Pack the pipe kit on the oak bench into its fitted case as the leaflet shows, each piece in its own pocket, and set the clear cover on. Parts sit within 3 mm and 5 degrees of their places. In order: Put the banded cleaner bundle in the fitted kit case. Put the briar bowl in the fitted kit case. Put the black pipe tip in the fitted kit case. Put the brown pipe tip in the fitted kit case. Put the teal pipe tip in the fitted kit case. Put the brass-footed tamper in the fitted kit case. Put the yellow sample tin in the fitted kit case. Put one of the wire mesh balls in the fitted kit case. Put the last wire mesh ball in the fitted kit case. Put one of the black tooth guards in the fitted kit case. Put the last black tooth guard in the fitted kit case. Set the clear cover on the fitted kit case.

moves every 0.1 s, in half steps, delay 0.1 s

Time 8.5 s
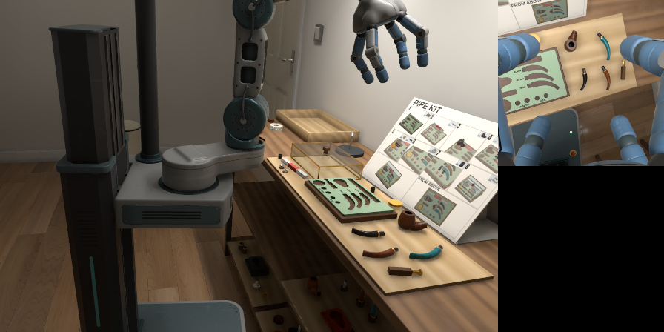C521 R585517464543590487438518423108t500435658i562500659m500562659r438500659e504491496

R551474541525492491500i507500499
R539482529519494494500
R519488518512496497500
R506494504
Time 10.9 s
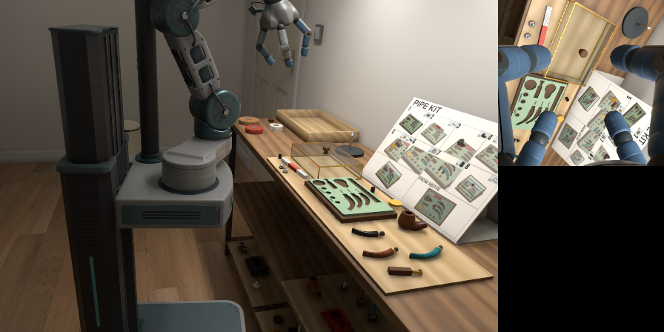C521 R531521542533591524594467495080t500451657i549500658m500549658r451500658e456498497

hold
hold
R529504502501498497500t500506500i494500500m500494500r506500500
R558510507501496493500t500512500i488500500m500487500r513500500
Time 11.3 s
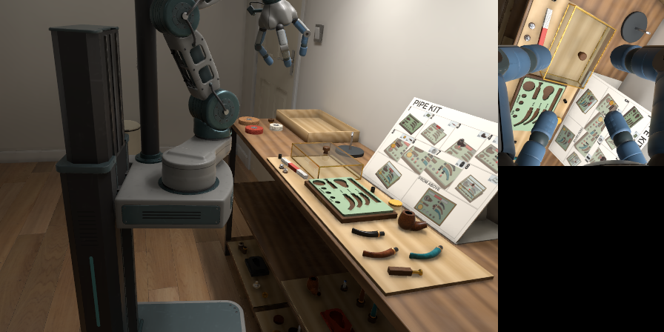C521 R531521543533591525594467496079t500451657i549500658m500549658r451500658e456498496

R578524507505496482500t500512500i488500500m500487500r513500500
R578534507510494469500t500512500i488500500m500487500r513500500e538528419
R578548507514492463500t500505500i495500500m500495500r505500500e523534415
R579568511511490466500t500507498i490500497m500490497r510500497
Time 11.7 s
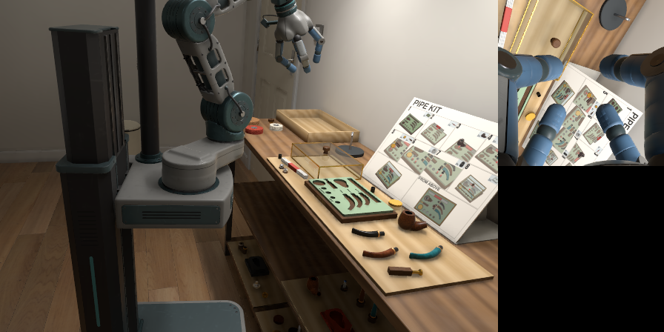C521 R547527545546584530588453498050t500466658i535500658m500534658r466500658e466500487

R577584511501490478500t500504500i496500500m500496500r504500500
R570594510486492498500t500504500i496500500m500496500r504500500
R561602510476494515500t500502500i496500499m500495499r505500499
R552610509473496523500t500511496i482500493m500482493r518500493
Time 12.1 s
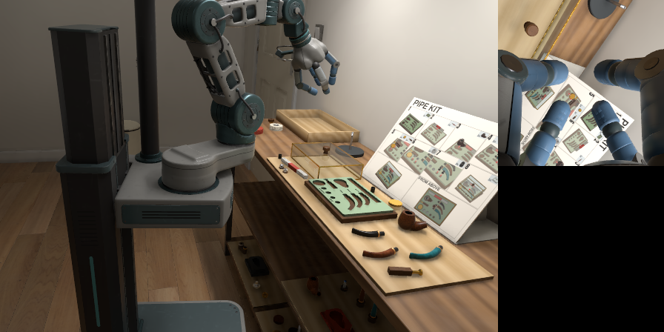C521 R563545547551581529584445506039t500471657i530500657m500529657r471500657e473500480

R542614505475496522500t500502499i497500499m500496499r504500499
R533616505481496517500t500498501i504500502m500505502r495500502
R523612503487496510500r490500504
R513600501493498503500
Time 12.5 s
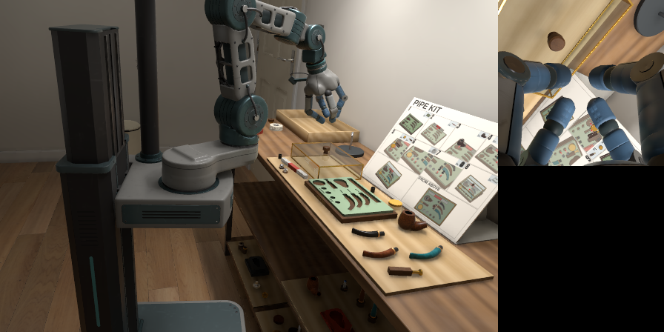C521 R571570548538591516590460517032t500473656i525500656m500524656r476500656e490492493

R507582501496498502500t500499501i502500501
R503562501
R502540499
R499518498
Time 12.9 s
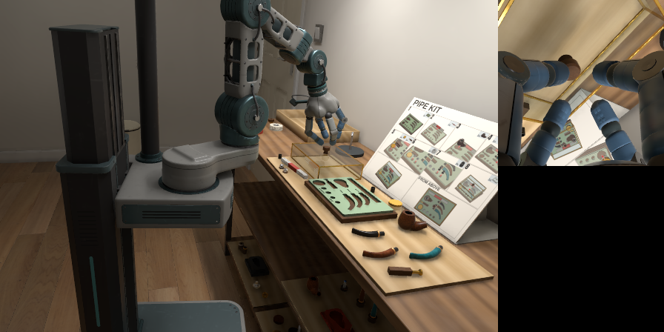C521 R573586549536592514591462519037t500472658i528500657m500528657r472500657e499491500

hold
hold
hold
R500508500
R498516501
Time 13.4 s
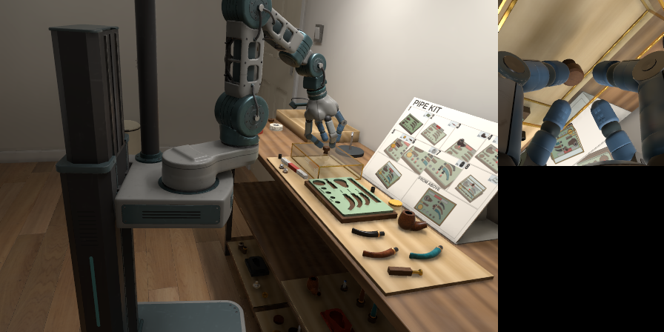C521 R573587548536592514590462519037t500472658i528500657m500528657r472500657e500491501

R498518501
R500512500
R500506500
R502502499
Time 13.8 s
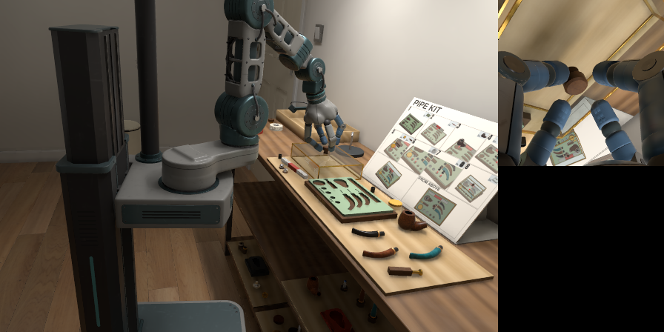C521 R572590549536592514590462519037t500472658i528500657m500528657r472500657e501491502

R510500502
R520500504
R527500506
R527500506
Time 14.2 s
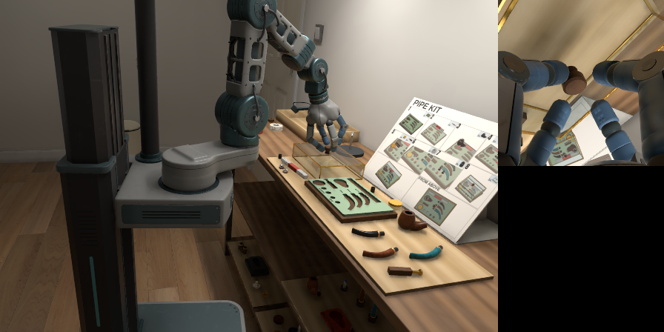C521 R575590549536592514590462519038t500471658i528500657m500528657r472500657e503491503

R525500506
R520500504
R512494501
R502490499
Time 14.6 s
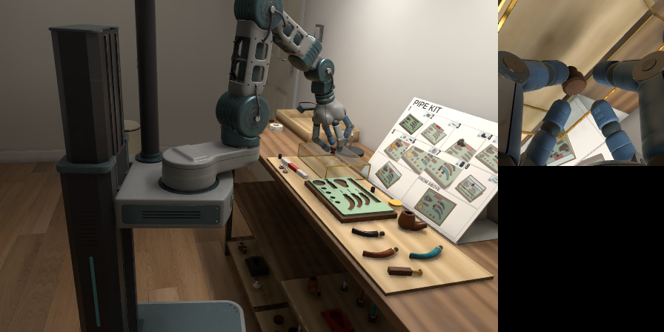C521 R580590550536592514591462519038t500471658i528500657m500528657r472500657e507491505

R497484499t500501499
R497482499
R497488499
hold
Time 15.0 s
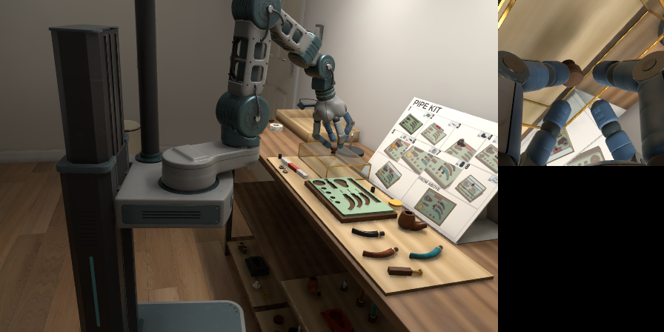C521 R579587550536592514590462519037t500472657i528500657m500528657r472500657e506491504

hold
hold
R493480499500502500500
R479464498502506504500r501500500
R444472492512518503500t500502499i495500498m500495498r506500498
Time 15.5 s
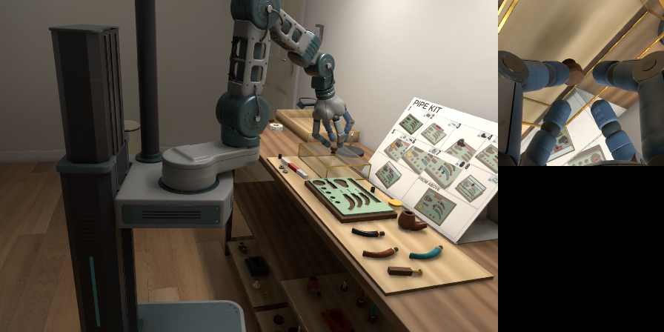C521 R579586550536592514591462518037t500472657i528500657m500528657r472500657e504491503

R413494486520532506500t500499501i500500501m500501500r501500500
R397510485518544516500t500502500i496500499m500496499r504500499
R401524485509550531500t500500501i502500501m500502501r497500501
R414540488494546544500
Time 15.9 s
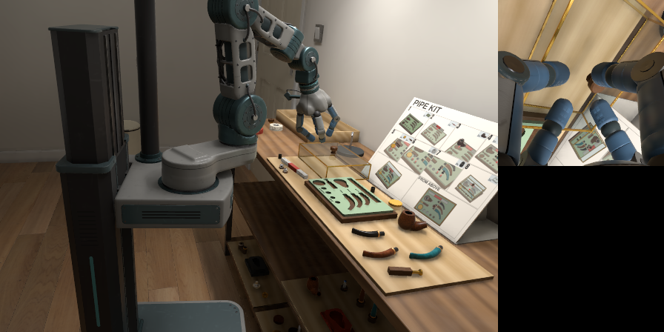C521 R563583548534592517594466494035t500472657i527500657m500526657r475500657e490492496

R428552491482540554500
R449560494482530543500
R465564496488520527500
R479552496495512513500
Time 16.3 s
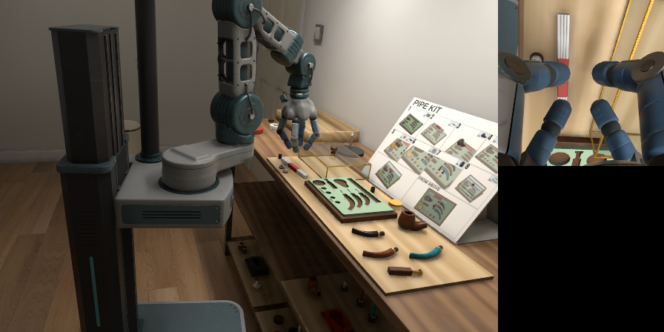C521 R547593545506600503594495467036t500473658i528500657m500527657r472500657e495491503

R493538499499506507500
R499520498
hold
hold
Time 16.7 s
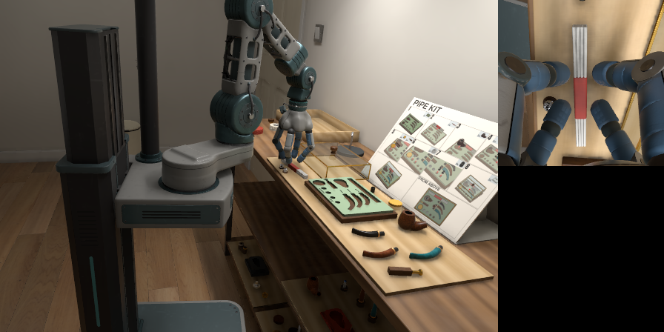C521 R544602545500600500592500462036t500473658i528500657m500528657r472500658e501491509

hold
R503512492
R506524484
R505526487
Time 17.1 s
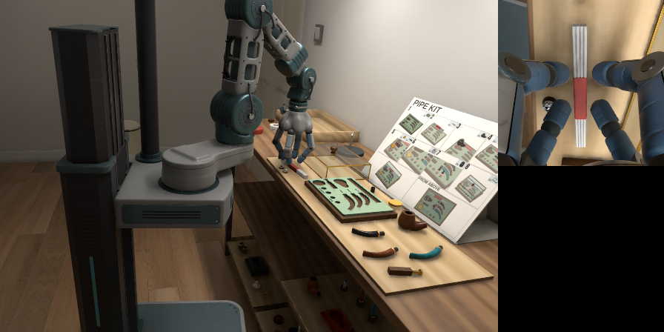C521 R544603544500600500593500462036t500473658i528500657m500528657r472500658e501491509

R501522493
hold
hold
R502500499
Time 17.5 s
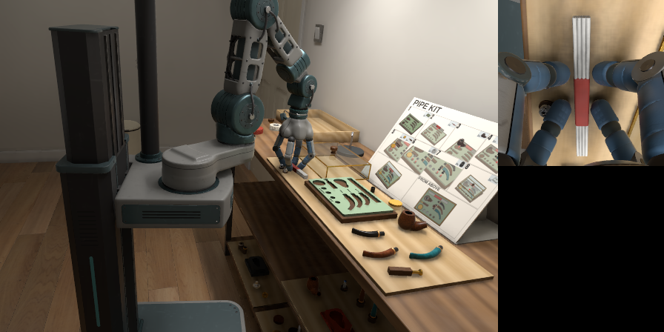C521 R544607542500600500593501462036t500473658i528500657m500528657r472500658e504492510

Rt500505500i495500500m500495500r505500500
hold
Rt500505500i495500500r505500500
Rt500506500i495500500m500495500r506500500
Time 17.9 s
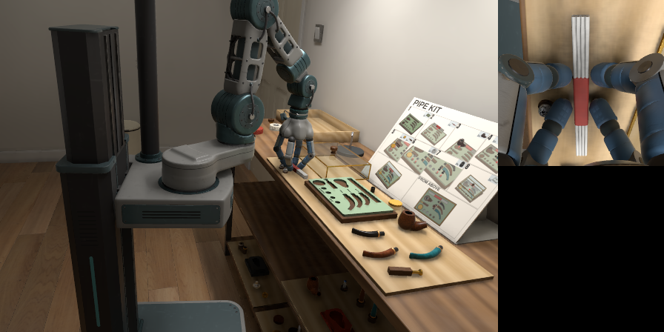C521 R544607542500600500593500462029t500476658i525500658m500524657r475500658e504492510

Ri495500500m500495500r505500500
Rt500500499i499500500m500499500r506500500
Rt500503498i496500498m500497498r503500498
hold
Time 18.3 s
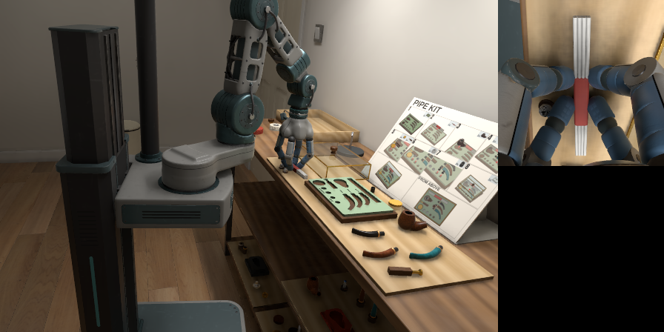C521 R544607542500600500593501462024t500479658i522500658m500522658r479500658e504492510

hold
hold
R500496500
R500490500
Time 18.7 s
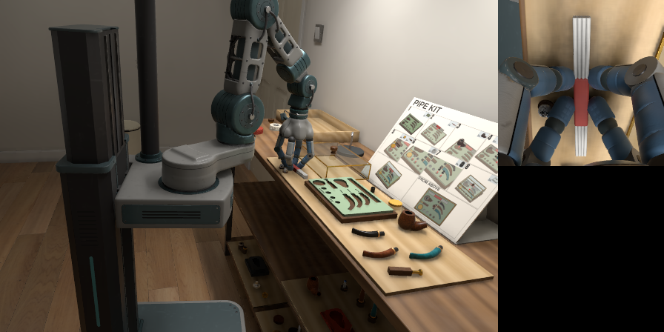C521 R544607542500600500593500462024t500479657i522500658m500522657r479500657e504492510

R502474499
R505458496
R523440477
R544430456498502501500
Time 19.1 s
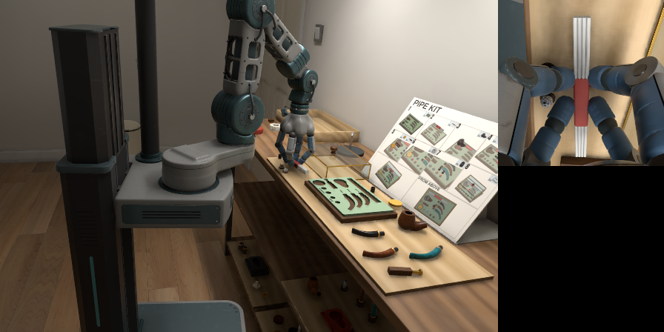C521 R545602542500600501593500462023t500479657i522500658m500522657r479500657e501491507

R564446438500504500500
R577470426500506500500
R582488419498508501500
R583496417498508501500
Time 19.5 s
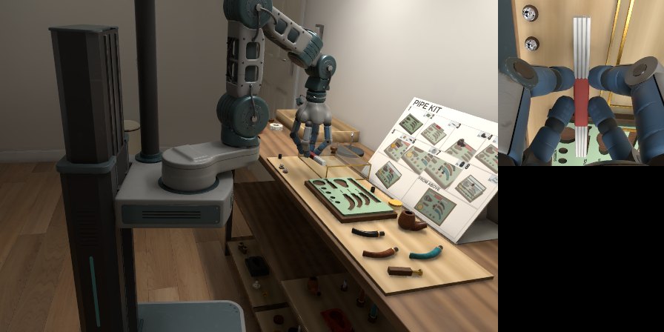C521 R557591530500600501592500460023t500479657i522500658m500522657r479500657e501491500

R584500419500506500500
R584500419500506500500
R582502419500506500500
R576506425500506500500
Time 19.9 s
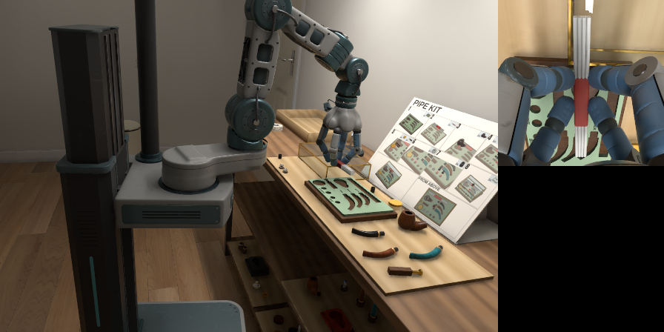C521 R575590512499600500589501455023t500479657i522500658m500522657r479500657e514491495

R563524439
R544540456499504498500
R523542477
R508534492
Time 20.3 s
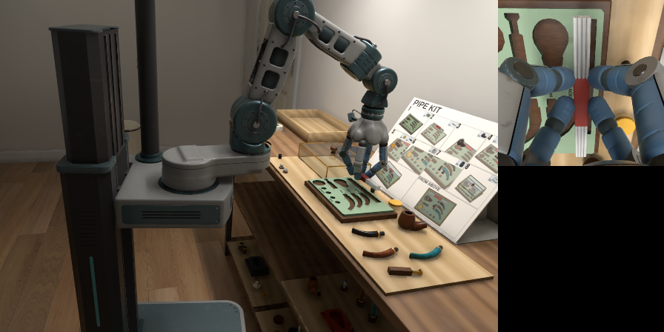C521 R589595499499600501588502452023t500479657i522500658m500522657r479500657e528494491

R500520500
hold
hold
hold
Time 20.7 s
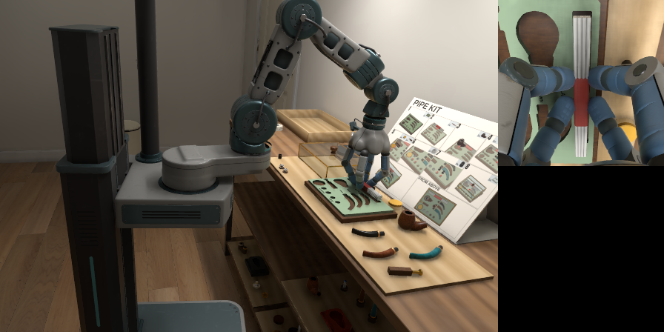C521 R590600498499600500588501452023t500479657i522500658m500522657r479500657e531495491

R501502502500498500500
R501504502
R501506502
R500506500
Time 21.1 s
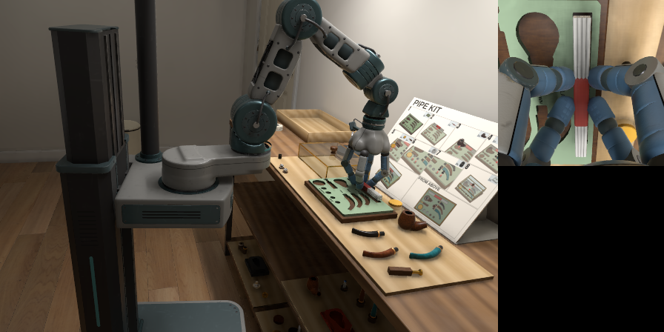C521 R590601498499600500588501453023t500479657i522500658m500522657r479500657e531495491

R500506500
R500504500
R500502500
hold
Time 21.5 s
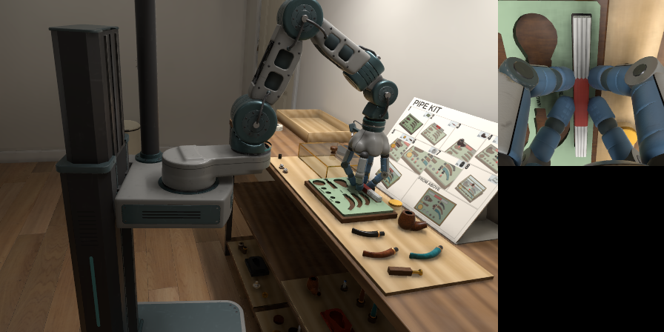C521 R590602499499600500588501453023t500479657i522500658m500522657r479500657e532495491

hold
Rt500501500i498500499m500498500r501500500
Rt500501500i501500500m500501500r501500500
Rt500498500i502500500m500502500r498500500
Rt500496500i504500500m500504500r496500500
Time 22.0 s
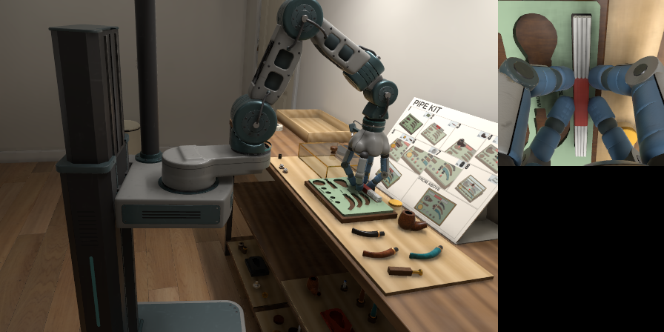C521 R590602499499600500588501453024t500479658i523500658m500523657r478500658e532495491

Ri503500500
hold
hold
Ri501500500
Rm500501500
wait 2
R502478495500502500500
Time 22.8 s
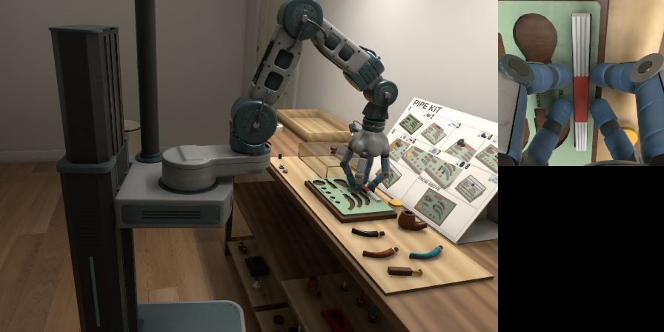C521 R590602499499600500588501453032t500475658i526500657m500526657r475500657e532495491

R506458484500506496500t500494500i506500500m500504500r494500500
R518462452502516479500t500491500i508500500m500507500r492500500
R530480419505528463500
R536492403508538455500
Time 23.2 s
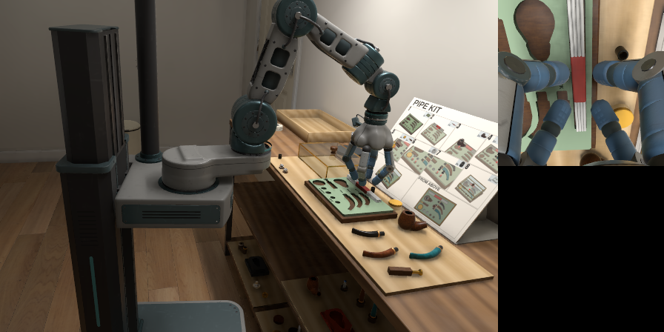C521 R592596494506600501585495448040t500470658i530500657m500529657r471500658e527493489

R537498402511544460500t500499500i501500500
R541500405508544499500
R543498406506542539500
R543500415503536547500
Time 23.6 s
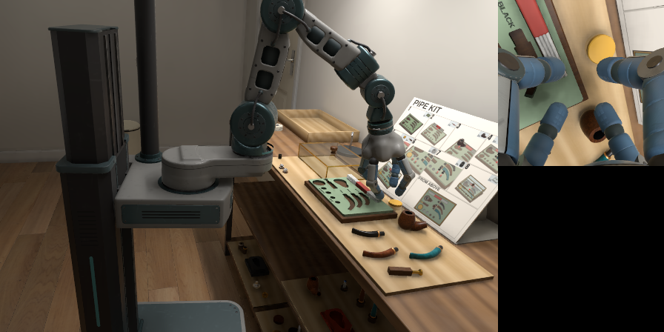C521 R600594474526597501563484424048t500466658i533500657m500533657r467500658e524492481

R534504428500526535500
R520510452499516518500
R512518473501508506500
R506512489500504500500
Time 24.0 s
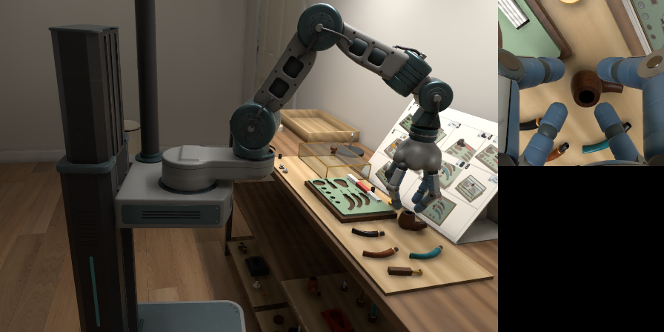C521 R607595458500600500548500413048t500466658i533500657m500533657r467500658e543500472

hold
hold
hold
R498512496
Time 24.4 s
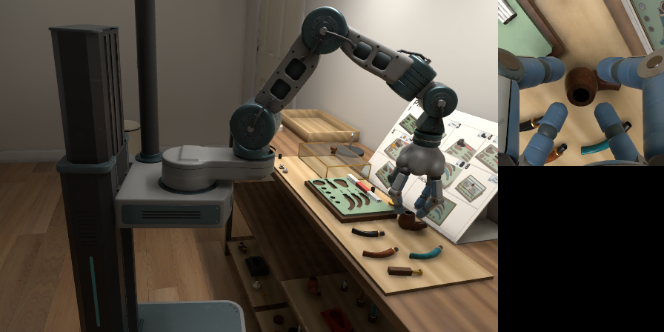C521 R607597457500600500547500412048t500466658i533500657m500533657r467500658e544501471

R498524490
R497530488
R497528488
R499524492
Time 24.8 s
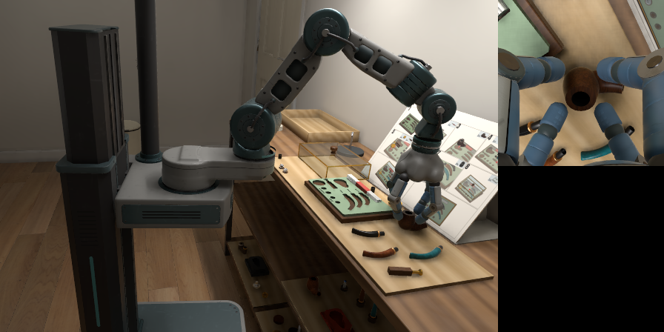C521 R607601455500600500547500412048t500466658i533500657m500533657r467500658e545502470

R498520496
hold
hold
R501500502
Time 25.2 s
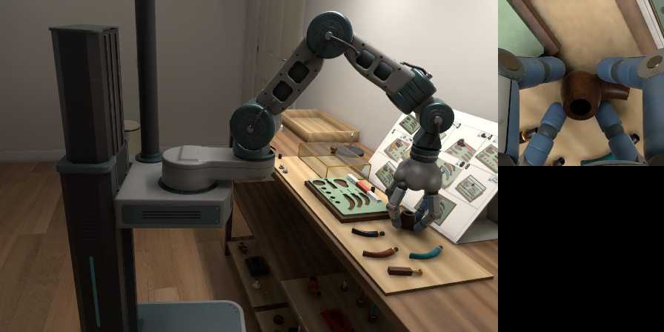C521 R607605454500600500547500412048t500466658i533500657m500533657r467500658e547503469

Rt500506500i495500500m500495500r505500500
R500500500
Rt500506500i495500500r505500500
Rt500506500i495500500m500495500r505500500
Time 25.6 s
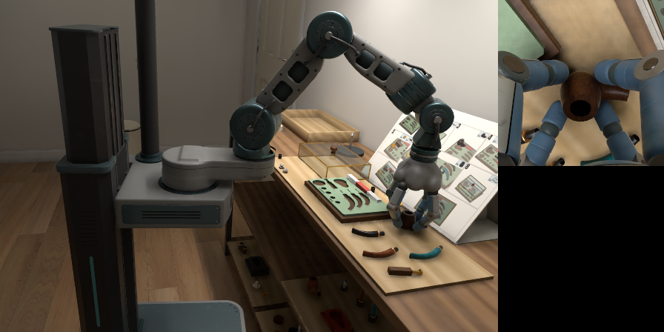C521 R607605454500600500547500412039t500471658i529500657m500529657r471500658e547503469

Rt500501500i495500500m500495500r505500500
Rt500502499i498500499m500498499r503500499
Rt500504498i495500498m500495498r505500498
Rt500505498m500496498
hold
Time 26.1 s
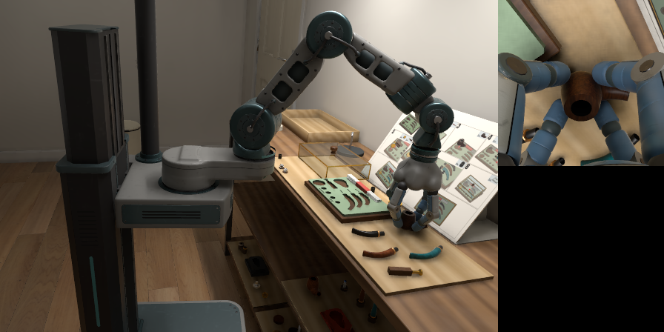C521 R607605454500600500547500412036t500473658i527500658m500528658r472500658e547503469

Rr505500498
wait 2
R500496500
R500490500
R499472503
R494456511500506500500
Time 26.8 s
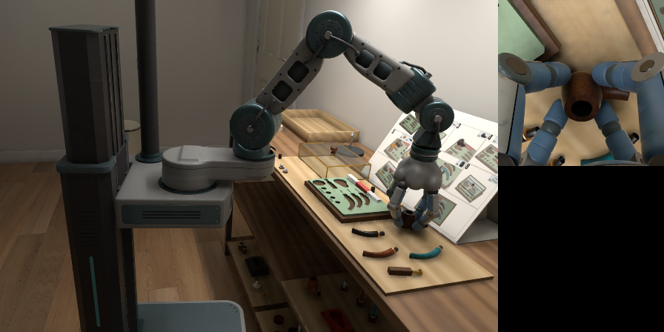C521 R607604454500600500547500412036t500473658i527500658m500528658r473500658e546502469

R476450544500520500500
R457456576500536500500
R446474599500550500500
R442492605501560502500
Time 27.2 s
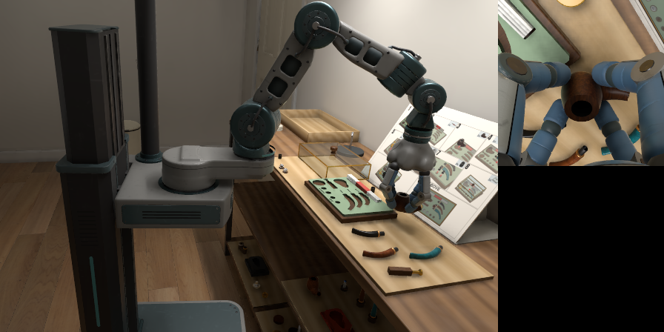C521 R602595463501600500534500406036t500473658i527500658m500528658r473500658e538498475

R440500606501564502500
R441498608501566502500
R441498608501564502500
R441500603499560503500
